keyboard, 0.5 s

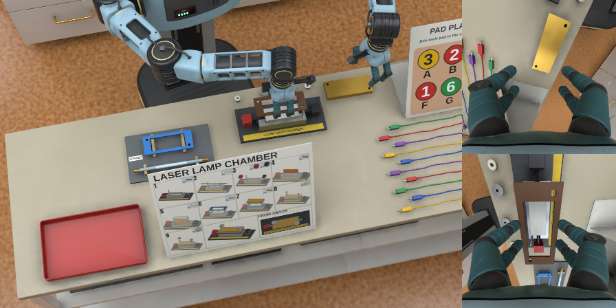R 117 1701 866, 1 100 0, 16 0 -99, 54, tips 19 -35 131, 19 35 131, -19 35 131, -19 -35 131. L 374 1689 967, 0 100 0, -47 0 88, 68, tips 18 42 131, 19 -42 131, -19 -42 131, -19 42 131. Base. Camera 2625, -1 92 39, 100 1 0

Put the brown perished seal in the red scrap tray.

R> a106 r2 s47 e3 x15
